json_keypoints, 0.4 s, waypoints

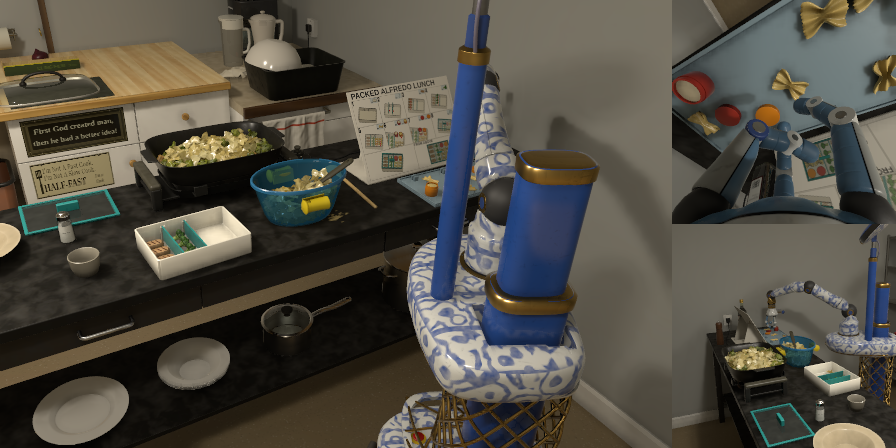R 645 -107 910, -1 0 -100, 46 89 0, 31, tips 0 28 103, 18 10 147, -18 10 147. Base. Camera -1146 469 1690, 87 -6 -50, -6 -100 2
{"arm": {"points": [645.9, -107.0, 1029.9, 633.2, -129.2, 909.9, 656.7, -84.2, 909.8], "thumb": [0.0, 28.3, 102.7], "index": [18.2, 10.5, 146.8], "middle": [-18.0, 10.4, 146.6]}, "base": [0.0, 0.0, 0.000]}

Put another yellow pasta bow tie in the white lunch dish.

{"arm": {"points": [629.3, -105.7, 977.2, 616.6, -127.8, 857.3, 640.0, -83.0, 857.2], "thumb": [0.0, 28.0, 102.0], "index": [18.0, 10.3, 146.7], "middle": [-17.8, 10.5, 146.2]}}
